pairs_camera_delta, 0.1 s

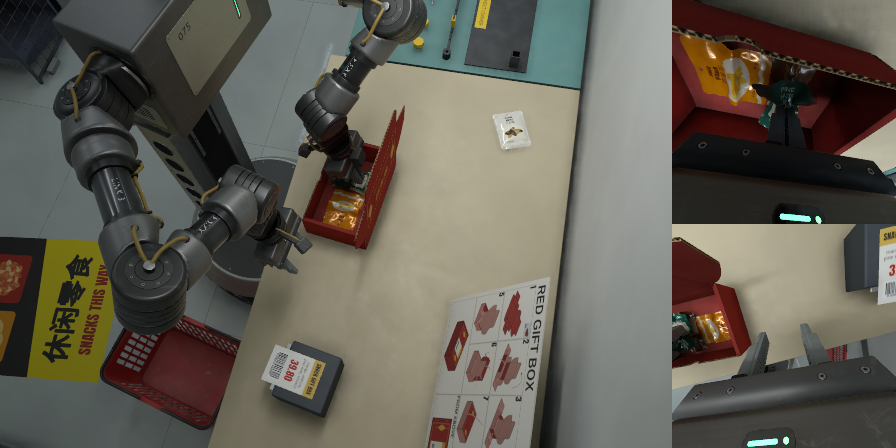R -82 68 1213, 32 45 83, -33 88 -35, 45. L 54 -111 1405, 36 46 81, 33 -88 35, 2. Base. Camera 1288, -9 -39 -91

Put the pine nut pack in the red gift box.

R: position x=+0 y=+0 z=+0 rotation rx=+0.0 ry=+0.0 rz=-0.1 | L: position x=+1 y=+1 z=+3 rotation rx=+0.1 ry=+0.2 rz=+0.5 grip=+40 | base forward=+0 left=+0 turn_left=+0.0
